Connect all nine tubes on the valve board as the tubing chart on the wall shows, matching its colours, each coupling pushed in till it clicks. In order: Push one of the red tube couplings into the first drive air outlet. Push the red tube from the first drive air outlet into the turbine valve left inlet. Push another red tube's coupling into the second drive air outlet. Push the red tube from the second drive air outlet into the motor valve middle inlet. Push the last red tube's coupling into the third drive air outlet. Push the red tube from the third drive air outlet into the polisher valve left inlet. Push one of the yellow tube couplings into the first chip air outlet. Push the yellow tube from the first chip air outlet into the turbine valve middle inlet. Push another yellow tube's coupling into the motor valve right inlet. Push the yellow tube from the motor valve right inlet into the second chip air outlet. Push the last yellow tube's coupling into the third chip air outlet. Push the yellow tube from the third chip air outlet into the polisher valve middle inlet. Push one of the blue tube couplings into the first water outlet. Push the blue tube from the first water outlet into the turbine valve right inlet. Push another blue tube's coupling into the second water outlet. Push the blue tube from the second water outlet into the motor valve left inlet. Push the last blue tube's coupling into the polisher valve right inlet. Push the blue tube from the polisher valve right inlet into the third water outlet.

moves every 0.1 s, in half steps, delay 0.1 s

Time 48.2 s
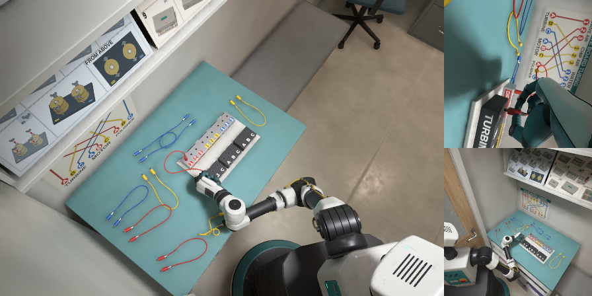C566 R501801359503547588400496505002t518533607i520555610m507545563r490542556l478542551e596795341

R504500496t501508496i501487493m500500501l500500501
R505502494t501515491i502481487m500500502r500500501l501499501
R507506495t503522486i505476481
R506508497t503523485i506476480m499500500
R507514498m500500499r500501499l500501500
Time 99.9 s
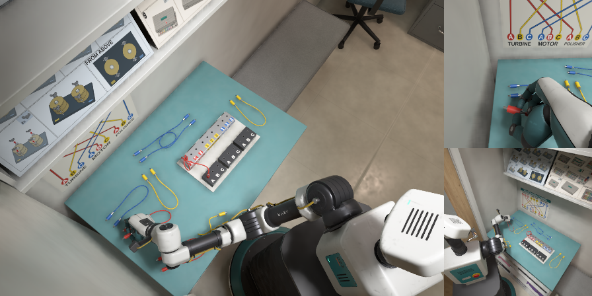C566 R433793297454584471448501586002t518534606i518557608m507545565r490542557l478541552e544781306

R487362512496510501500
R480366517497508500500
R468372531t500502499i500497499
R454386545503502498500m500500501r500500501l501500501
R439406563506498498500
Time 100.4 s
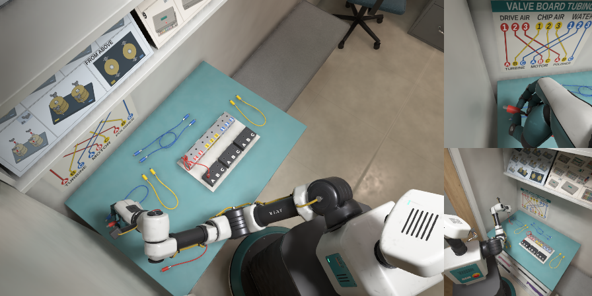C566 R428764301452583472454503589002t518534606i519557608m507544565r490542558l478541553e528769304

R427426577506494498500
R425448581504490499500t500503499i501496498
R430460577504490499500
R443470568503492500500t500504498i501495497m500500499r500500499l500500499
R453476558502492503500t500505498m500500498r500501498
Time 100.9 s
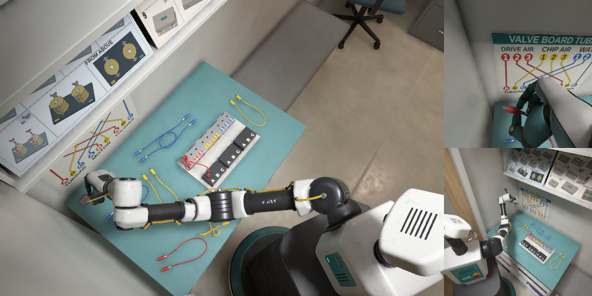C566 R409747321456586473449501586002t518534606i519557608m507544566r490542559l479541553e513750313

R464482546i501494497l500501498
R474486536500496503500t501506498m500500498r500501498
R485490520i501494497
R495494511501498502500t501505498m500501499
Rt500503499i500496498
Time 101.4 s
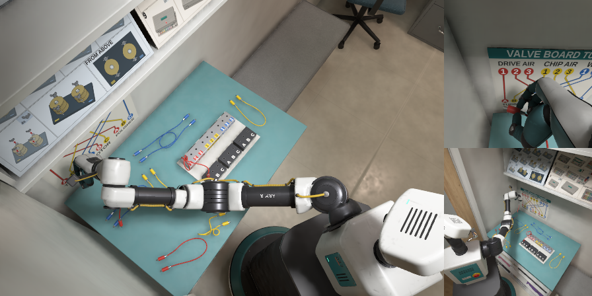C566 R401744331456585471445501584001t518535606i518557608m507545563r490543556l478542551e509740318

R504496499501500502500i501497498m500500501r500499501l501499501
Rm500499503r500499502
Rt500503499l501499502
Rr500500502 E502500
E518503
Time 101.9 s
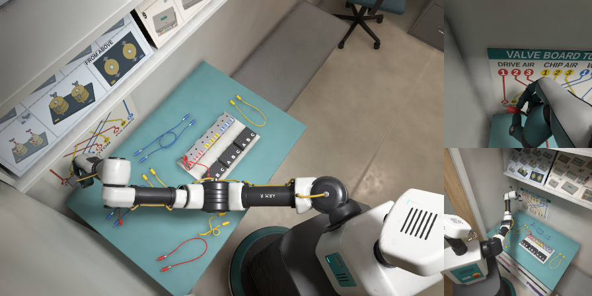C566 R401744331456585471445500584002t518534606i519557608m507544566r490542558l479541553e509740318

E545508
E570512
E578513
E563511
hold
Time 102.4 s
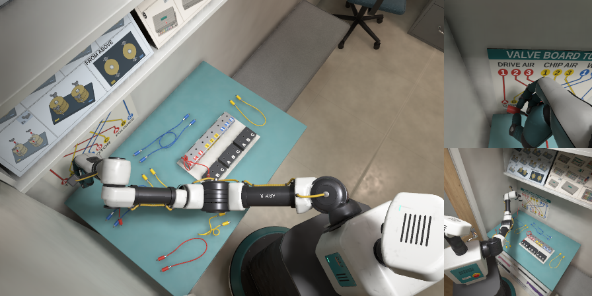C566 R401744331456585471445500584002t518534606i519557608m507544566r490542559l479541554e509740318

hold
hold
hold
hold
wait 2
B499500496
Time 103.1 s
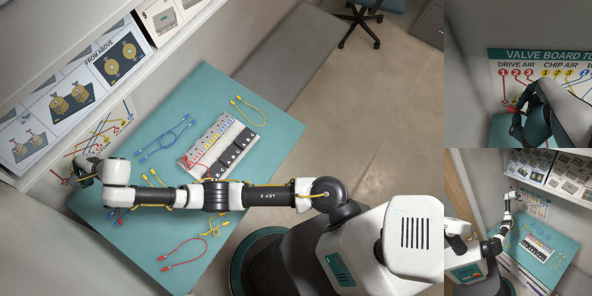C566 R401744331456585471445500584002t518534606i519557608m507544566r490542559l479541554e509740318

B496500485
B491501470
B486501455
B482502443
B481502436
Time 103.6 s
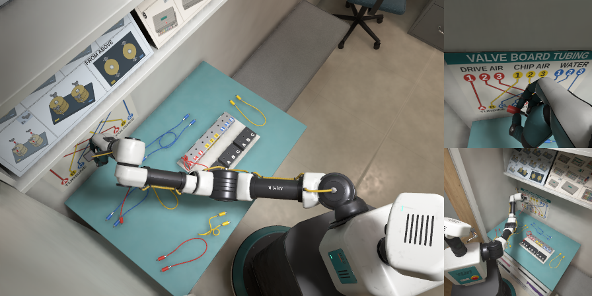C566 R413744354453585476454499589002t518534606i519557608m507544566r490542559l479541554e517741328

B480503431
B480503433
B481502437
B484501448
B488501459
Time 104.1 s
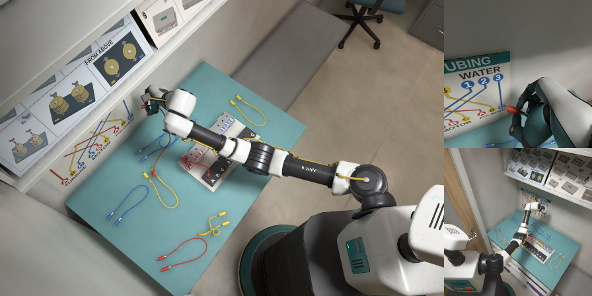C566 R449744402448585488477500597002t518534606i519557608m507544566r490542559l479541554e543740351

B493501474
Rt501504498i500497499m500500501
hold
hold
Rt501503499
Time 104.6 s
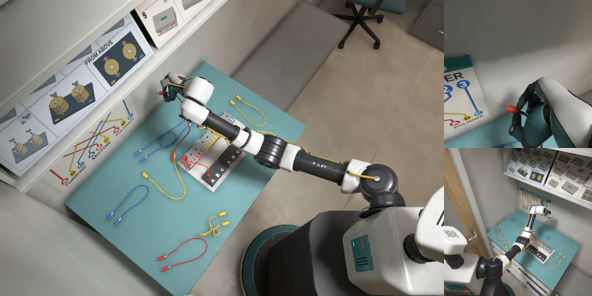C566 R460744413448585492484500599001t518534606i518557608m507544567r490542559l479541554e553740357

hold
hold
hold
hold
hold
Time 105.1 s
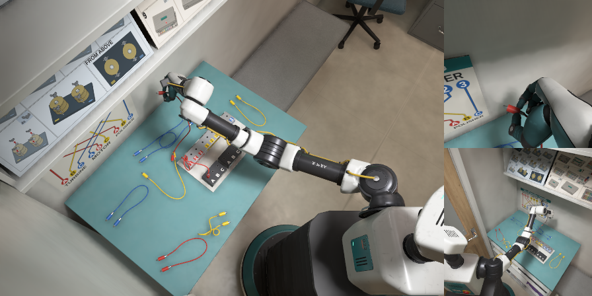C566 R460744413448585492484500599002t518534606i518557608m507544567r490542559l479541554e553740357

hold
hold
R500492487500494500500
R496490472499486498500
R491488456499476498500
R487484441499466498500
